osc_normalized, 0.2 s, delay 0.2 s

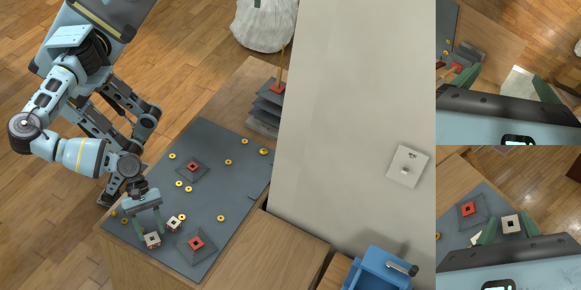R 462 -671 821, 48 -55 -68, -75 -66 1, 51. L 566 162 1130, 0 0 -100, 0 100 0, 110. Base. Camera 854 -1401 2143, -17 64 -75, 96 29 2

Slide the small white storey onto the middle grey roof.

[0.000, -0.001, -0.060, 0.000, 0.000, 0.000, 0.07, 0.000, 0.000, 0.000, 0.000, 0.000, 0.000, -1.00, 0.000, 0.000, 0.000]
